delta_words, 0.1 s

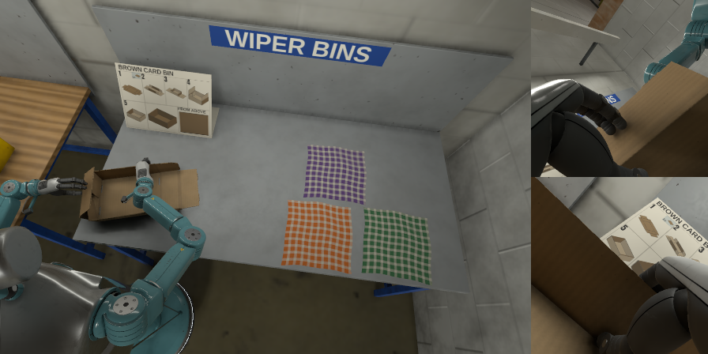R -476 1133 584, -10 88 46, -19 -47 86, 20, tips 16 29 123, 21 63 126, 4 66 125. L -698 1075 458, 77 62 13, -61 78 -11, 52, tips 15 -16 124, 21 -81 126, 5 -86 125. Base. Camera 1978, 4 90 44, 100 -5 0

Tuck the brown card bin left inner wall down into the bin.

R right 1 down 7 tipaway 0 open 4t499496502i500498500m500500500 L right 13 up 4 away 3 tipnear 1 tipleft 3 open 5t500506500i500496500m500502500 B500500500
